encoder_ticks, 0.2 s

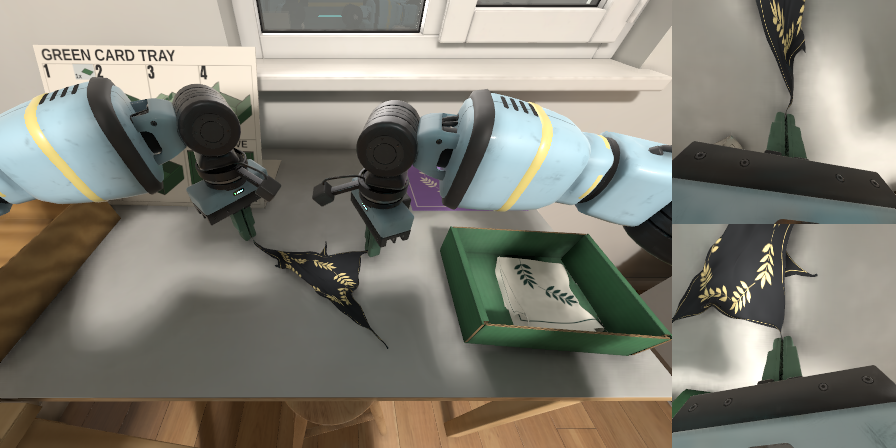R joints 128 22 -89 95 91 -91 -37, 529 -66 796, 0 0 -100, 94 35 0, 2. L joints 130 34 -90 95 93 -92 -73, 560 164 805, 0 0 -100, -73 69 0, 2. Torso joints 252. Base. Head 0 46. Camera 241 0 1153, 70 0 -72, 0 -100 0
3504,2300,1032,3129,3088,1008,1623,2,3523,2439,1022,3125,3102,1007,1218,2,252,0,0,2048,2047,2569

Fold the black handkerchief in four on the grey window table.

3521,2299,1048,3132,3106,988,1627,0,3540,2443,1035,3139,3119,986,1267,2,252,0,0,2048,2047,2568
